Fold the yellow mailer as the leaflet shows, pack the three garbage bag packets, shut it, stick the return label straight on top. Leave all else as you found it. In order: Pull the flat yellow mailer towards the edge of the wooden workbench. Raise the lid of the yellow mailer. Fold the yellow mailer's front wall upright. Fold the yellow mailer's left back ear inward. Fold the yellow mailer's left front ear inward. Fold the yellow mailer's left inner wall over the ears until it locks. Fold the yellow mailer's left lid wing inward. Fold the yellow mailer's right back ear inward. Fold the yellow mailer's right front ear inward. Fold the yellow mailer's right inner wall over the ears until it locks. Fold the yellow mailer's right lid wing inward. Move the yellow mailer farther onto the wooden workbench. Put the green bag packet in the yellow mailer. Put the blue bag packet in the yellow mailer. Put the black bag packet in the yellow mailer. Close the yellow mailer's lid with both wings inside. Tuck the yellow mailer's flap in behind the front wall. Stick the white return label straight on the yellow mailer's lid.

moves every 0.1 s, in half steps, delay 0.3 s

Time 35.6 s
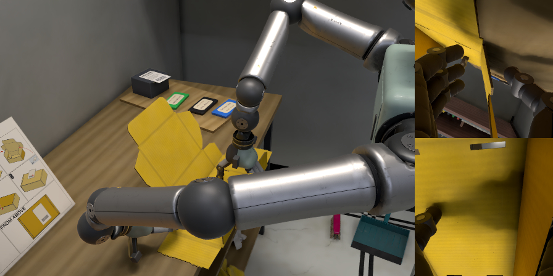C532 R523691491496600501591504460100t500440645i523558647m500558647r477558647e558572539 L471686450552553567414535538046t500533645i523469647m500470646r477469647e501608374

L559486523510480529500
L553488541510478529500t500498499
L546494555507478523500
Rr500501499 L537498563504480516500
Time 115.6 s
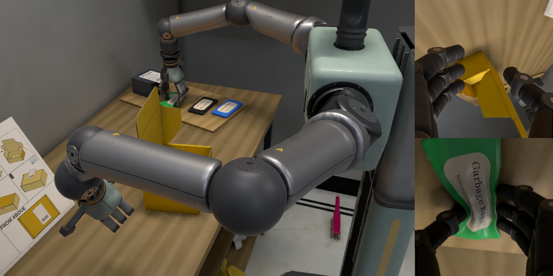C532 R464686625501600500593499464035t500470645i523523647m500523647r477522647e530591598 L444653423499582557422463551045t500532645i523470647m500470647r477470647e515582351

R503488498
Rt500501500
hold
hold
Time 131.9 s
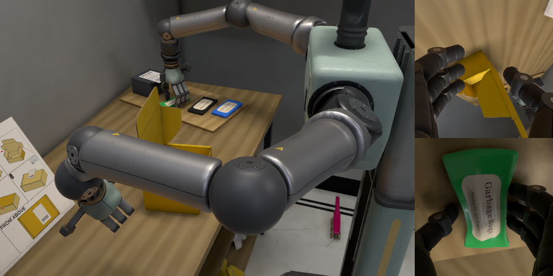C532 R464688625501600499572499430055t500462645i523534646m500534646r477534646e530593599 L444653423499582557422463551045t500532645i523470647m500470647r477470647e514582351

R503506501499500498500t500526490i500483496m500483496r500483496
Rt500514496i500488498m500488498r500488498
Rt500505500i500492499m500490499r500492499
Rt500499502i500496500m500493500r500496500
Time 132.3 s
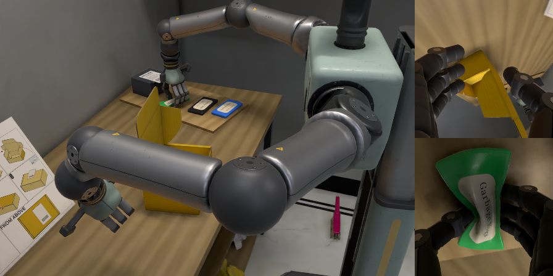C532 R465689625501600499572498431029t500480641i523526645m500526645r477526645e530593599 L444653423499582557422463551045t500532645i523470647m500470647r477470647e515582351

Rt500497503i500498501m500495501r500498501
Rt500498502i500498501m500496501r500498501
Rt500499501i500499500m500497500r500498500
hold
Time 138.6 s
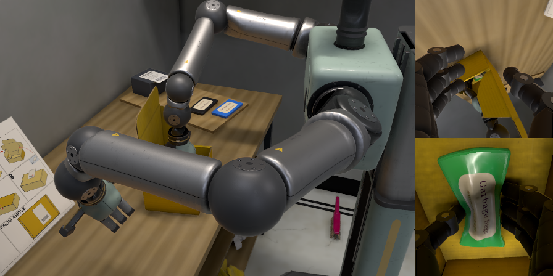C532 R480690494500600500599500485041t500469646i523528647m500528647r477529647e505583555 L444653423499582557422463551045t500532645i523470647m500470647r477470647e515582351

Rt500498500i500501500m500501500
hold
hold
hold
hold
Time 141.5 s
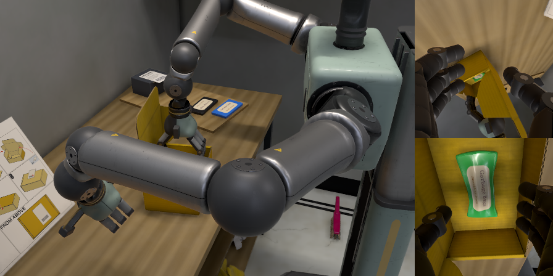C532 R482667497500600500599500485079t500451645i523548647m500548647r477548646e510571560 L444653423499582557422463551045t500532645i523470647m500470647r477470647e515582351

R554496605e567482588
R542498608e571500590
R511496611499504498500e570508581
R481494613500508500500
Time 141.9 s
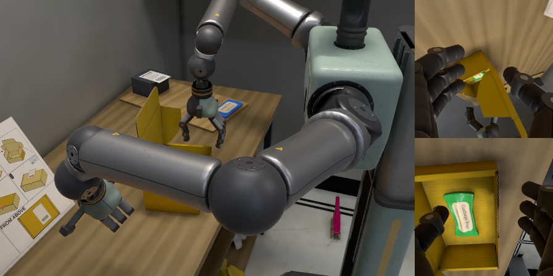C532 R498664516500600500599500485083t500449645i523550646m500550647r477549646e522564578 L444653423499582557423463551045t500532645i523470647m500470647r477470647e514582351

R468494615502512499500
R467492613502512499500
R467492613502512499500
R469492612500512500500e537512529
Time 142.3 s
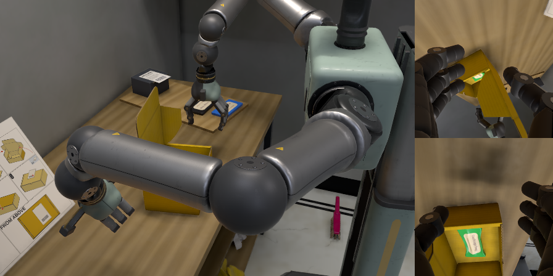C532 R498663541500600499598500481083t500449645i523550646m500550647r477550646e537565596 L444653423499582557422463551045t500532645i523470647m500470647r477470647e515582351

R470492613500512500500e532506520
R468490615503512501500
R467492613503512501500
R467492613501512502500
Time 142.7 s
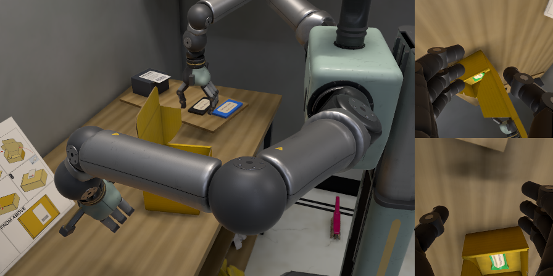C532 R490661565501600499596499472083t500449645i523550646m500550647r477550646e548569605 L444653423499582557422463551045t500532645i523470647m500470647r477470647e514582351

R469492612500510500500
R470492603502510499500e483498492
R481494564e485494491
hold
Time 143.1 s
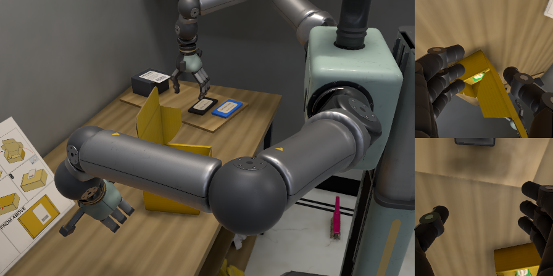C532 R483660590501600499593499463084t500449645i523550646m500550647r477550646e552571608 L444653423499582557422463551045t500532645i523470647m500470647r477470647e515582351

hold
R502498496501502502500
R502498499
hold
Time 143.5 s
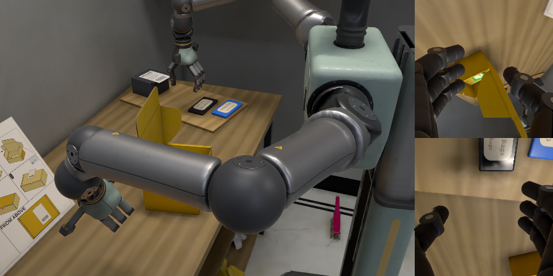C532 R479659602502600499592498460084t500449645i523550646m500550647r477550646e550570607 L444653423499582557423463551045t500532645i523470647m500470647r477470647e514582351

hold
hold
R502498496
hold
hold
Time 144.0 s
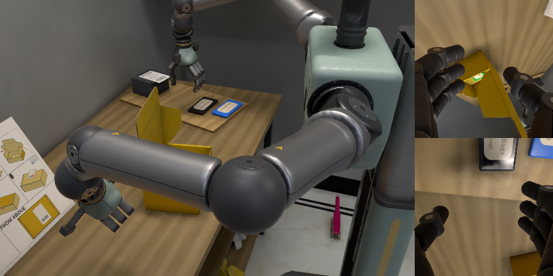C532 R479659602501600500591499459084t500449645i523550646m500550647r477550646e551570607 L444653423499582557422463551045t500532645i523470647m500470647r477470647e514582351

hold
B496501495
B486503480
B473507463
B464510452
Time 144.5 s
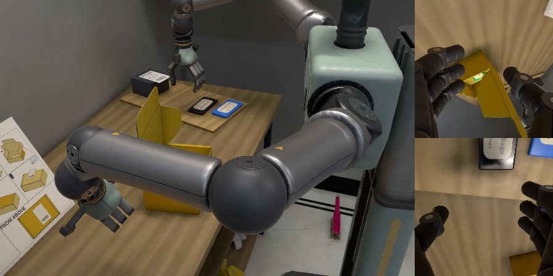C532 R479659601501600500591499459084t500449645i523550646m500550647r477550646e551570607 L444653423499582557422463551045t500532645i523470647m500470647r477470647e514582351

B463510451
B471507461
B485503480
hold
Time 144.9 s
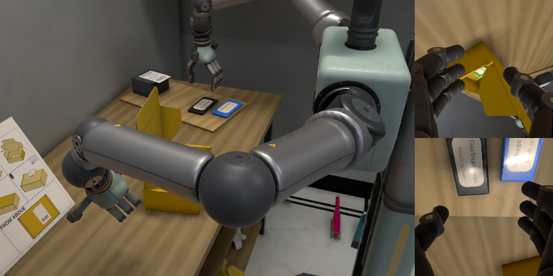C532 R501659607501600499587499451084t500449645i523550646m500550647r477550646e574570606 L449653434505582557428463559045t500532645i523470647m500470647r477470647e513582354

hold
hold
hold
hold
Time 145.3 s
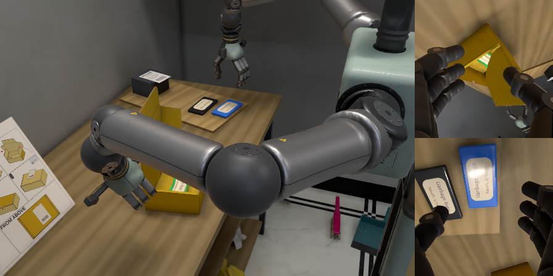C532 R520659610500600499583500444084t500449645i523550646m500550647r477550646e590570604 L455652440508582557432463564045t500532645i523470647m500470647r477470647e511582358

hold
hold
hold
hold
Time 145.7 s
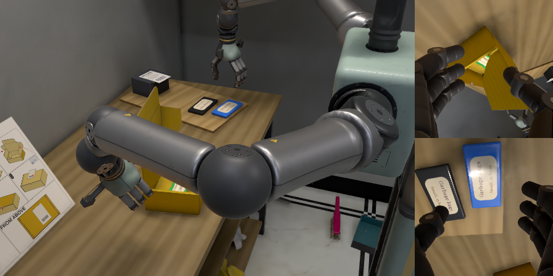C532 R518659611501600499583499444084t500449645i523550646m500550647r477550646e590570604 L453653441509582557432463564045t500532645i523470647m500470647r477470647e511582358

hold
E510497
E530490
E548485
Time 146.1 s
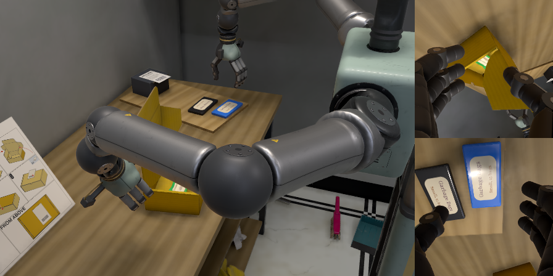C532 R518659610501600499583499444084t500449645i523550646m500550647r477550646e590570604 L454653441509582557432463564045t500532645i523470647m500470647r477470647e511582358

E548485
hold
hold
hold
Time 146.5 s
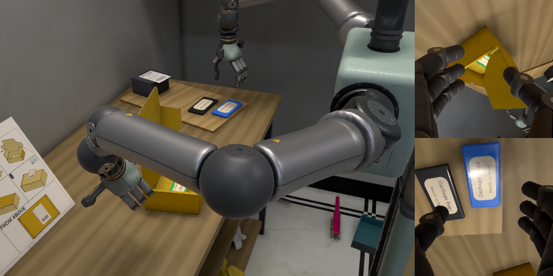C532 R519659610501600499583499444084t500449645i523550646m500550647r477550646e590570604 L454653441508582557432463564045t500532645i523470647m500470647r477470647e511582358

hold
hold
hold
hold
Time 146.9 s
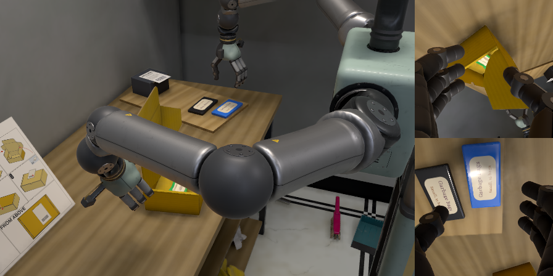C532 R519659610501600499583499444084t500449645i523550646m500550647r477550646e590570604 L454653441508582557432463564045t500532645i523470647m500470647r477470647e511582358

R503534498
R503570498
R504586500
R502578499
R502546499
R502514499
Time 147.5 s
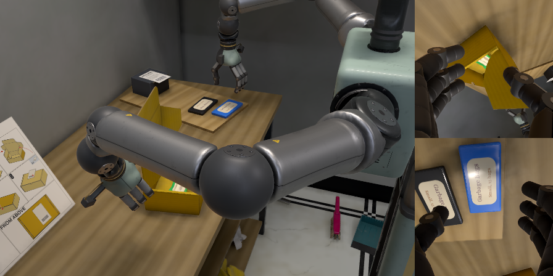C532 R519667610501600499583499445084t500449645i523550646m500550647r477550646e589574605 L454653441508582557432463564045t500532645i523470647m500470647r477470647e511582358

hold
hold
R502520499499498498500
R501540497e481526499
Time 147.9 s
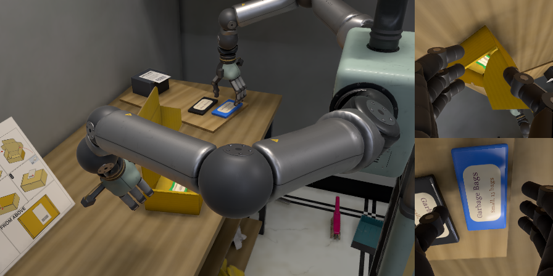C532 R519678610501600499583499444084t500449645i523550646m500550647r477550646e588579606 L454653441508582557432463564045t500532645i523470647m500470647r477470647e511582358

R501542497499498498500e484528500
R502530499e488520500
R502524499500500500500e491520501
R502522499e491522501
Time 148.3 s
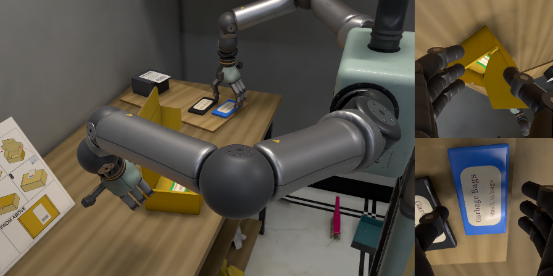C532 R519682610502600499584498445084t500449645i523550646m500550647r477550646e586581606 L454653441508582557432463564045t500532645i523470647m500470647r477470647e511582358

R502514499
R504508500
hold
hold
